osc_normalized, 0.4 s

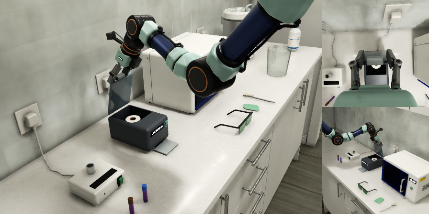R 631 126 237, 50 23 -84, 42 -91 0, 59. Base. Camera -365 502 649, 78 -43 -46, -50 -86 -5

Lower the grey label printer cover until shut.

[-0.337, -0.155, -0.221, 0.020, -0.046, -0.002, -0.22, 0.000, 0.000, 0.000]
